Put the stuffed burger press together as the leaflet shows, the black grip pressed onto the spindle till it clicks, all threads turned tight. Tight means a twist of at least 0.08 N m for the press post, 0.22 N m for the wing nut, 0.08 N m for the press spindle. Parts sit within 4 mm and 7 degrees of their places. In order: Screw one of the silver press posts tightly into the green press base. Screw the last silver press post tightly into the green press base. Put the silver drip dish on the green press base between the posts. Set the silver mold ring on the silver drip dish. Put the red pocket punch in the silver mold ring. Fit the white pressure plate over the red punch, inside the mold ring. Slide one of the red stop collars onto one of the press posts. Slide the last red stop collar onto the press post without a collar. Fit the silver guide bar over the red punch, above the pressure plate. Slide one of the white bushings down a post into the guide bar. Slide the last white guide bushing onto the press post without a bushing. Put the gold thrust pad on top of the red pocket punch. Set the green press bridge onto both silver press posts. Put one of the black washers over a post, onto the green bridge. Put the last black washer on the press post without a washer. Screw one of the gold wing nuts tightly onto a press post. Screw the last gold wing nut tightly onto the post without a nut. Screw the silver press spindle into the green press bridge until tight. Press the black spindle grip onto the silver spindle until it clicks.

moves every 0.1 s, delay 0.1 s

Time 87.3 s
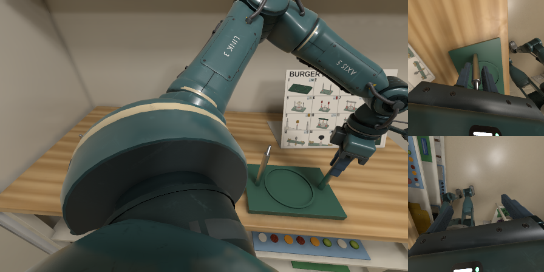C540 R590558182501600500531499405110e554501116 L590593326500600499457499410026e524506344 E572539

L500500500500444500500e500500500
L500499500500444500500e500499499
L500500500500443500500e500500500
L500500500500443500500e501499499
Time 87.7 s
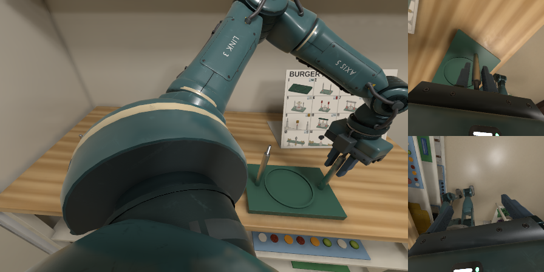C540 R590558182501600500531499405110e554501116 L590593326501600500542499409026e524506344 E572539

L500501500500443501500e501501500
L500500500500443500500e501499499
L500500500500443500500e500500500
L500499500500443500500e501499499
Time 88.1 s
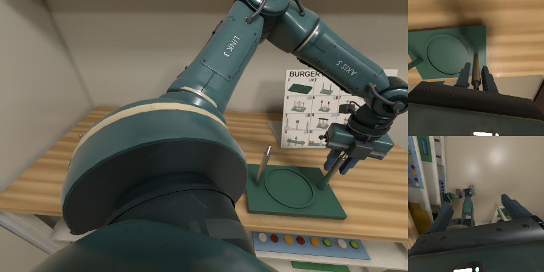C540 R590558182501600500531499405110e554501116 L590593326501600500596499473026e524506344 E572539

L500500500500443500500e501501500
L500500500500447500474
L500501500500467500500e501499498
L500500500500488500500
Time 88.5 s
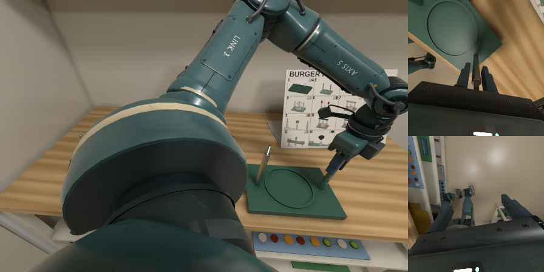C540 R590558182501600500531499405110e554501116 L590593326500600501584500554021e525505343 E572539

L500500500
L500500500500504500500
L500500500500525500500
L500500500500546500500
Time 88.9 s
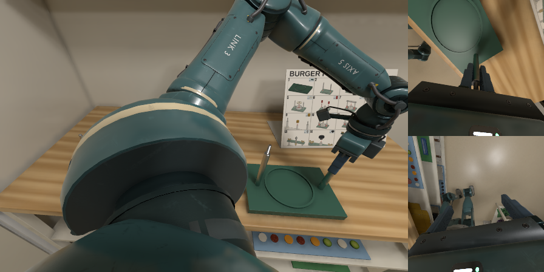C540 R590558182501600500531499405110e554501116 L590592326500600501579500561016e525505343 E572539

L500500500500555500500e496511509
L500500500500557500500
L500500500500558500500
L499500500500557500500e496510507
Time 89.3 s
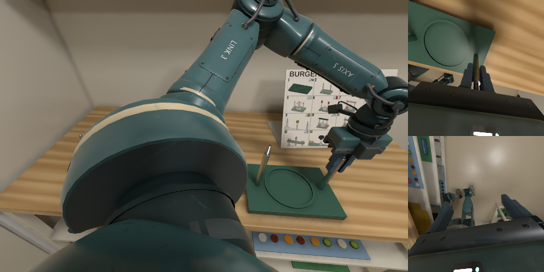C540 R590558182501600500531499405110e554501116 L590593326500600500599500488016e523509346 E572539

L499500500500556500500
L499500500500557500500
L499500500500558500500e498510505
L499500500500557500500e499505503
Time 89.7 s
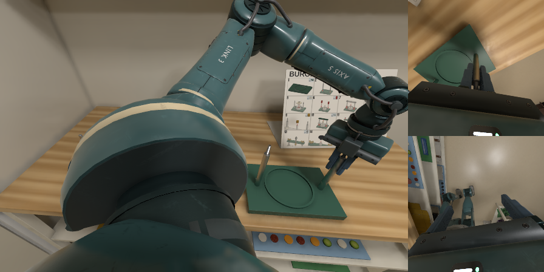C540 R590558182501600500531499405110e554501116 L590593326501600500555500417016e522513348 E572539

L499500500500556500500
L499500500500558500500
L499500500500557500500e500501500
L499500500500557500500e501498498
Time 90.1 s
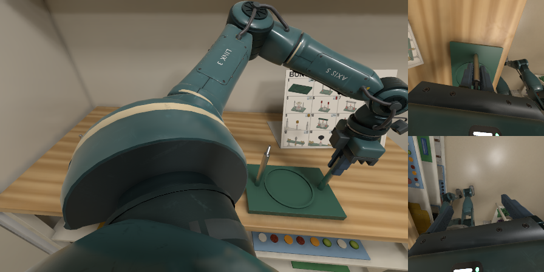C540 R590558182501600500531499405110e554501116 L590593325501600500471500404016e522515350 E572539

L499500500500556500500
L499500500500556500500e501500500
L499500500500557501500
L499500500500558500500
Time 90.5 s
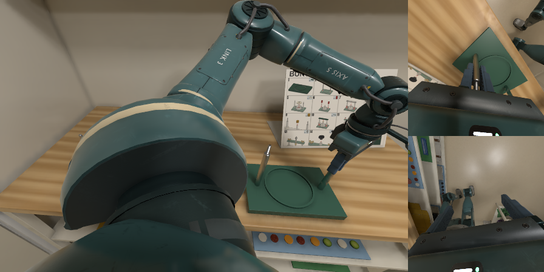C540 R590558182501600500531499405110e554501116 L590593325500600499409500460016e522515349 E572539

L499500500500557500500e501500499
L500500500500558501500
L500500500500557501500
L500500500500557500500e500497499
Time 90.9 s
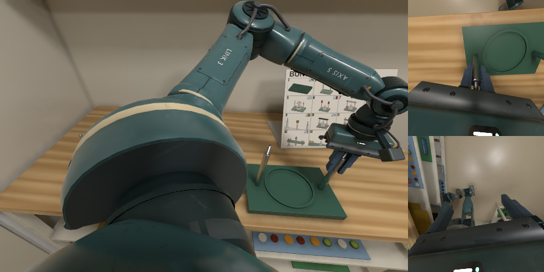C540 R590558182501600500531499405110e554501116 L590593325500600499411500545016e522515349 E572539

L500500500500558500500
L500500500500554500500
L500500500500534500500
L500500500500513500500
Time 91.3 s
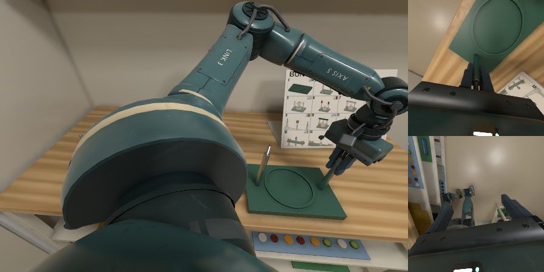C540 R590558182501600500531499405110e554501116 L590593325500600500473500596016e522515349 E572539

hold
hold
L500500500500501500513
hold
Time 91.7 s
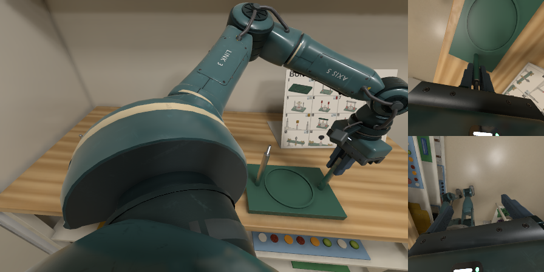C540 R590558182501600500531499405110e554501116 L590593325500600500484500599016e522516350 E572539

hold
hold
hold
L500491500
